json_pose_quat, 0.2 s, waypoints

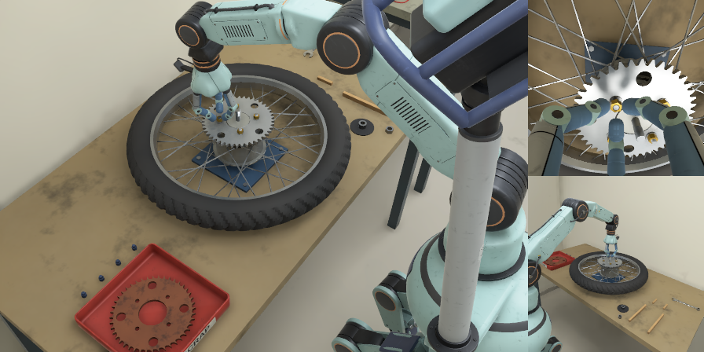R 581 88 158, -6 -8 -99, -36 -93 10, 17, tips 0 -17 146, 14 8 146, -14 8 146. Base. Camera -168 777 1083, 44 -49 -75, -76 -66 -1
{"arm": {"position": [0.581, 0.088, 0.158], "rotation": [0.045, 0.982, -0.182, -0.022], "gripper": 0.017, "thumb": [0.000, -0.017, 0.146], "index": [0.014, 0.008, 0.146], "middle": [-0.014, 0.008, 0.146]}, "base": [0.000, 0.000, 0.000]}

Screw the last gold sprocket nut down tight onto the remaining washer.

{"arm": {"position": [0.581, 0.089, 0.158], "rotation": [0.040, 0.996, 0.071, -0.031], "gripper": 0.018, "middle": [-0.014, 0.009, 0.146]}}
